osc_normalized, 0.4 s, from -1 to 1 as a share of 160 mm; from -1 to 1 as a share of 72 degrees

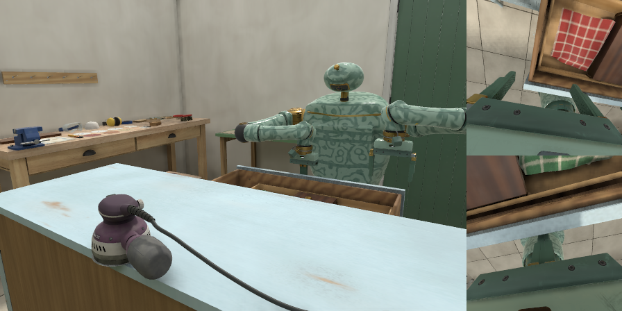R 382 -91 75, -1 0 -100, 1 -100 0, 0. L 469 254 169, 1 -1 -100, 1 -100 1, 110. Base. Camera 1614 397 486, -80 -56 -22, -57 82 -2

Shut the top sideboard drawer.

[0.001, 0.003, -0.018, 0.000, 0.000, 0.000, 1.00, -0.007, 0.011, 0.005, 0.000, 0.000, 0.000, -1.00, 0.000, 0.000, 0.000]
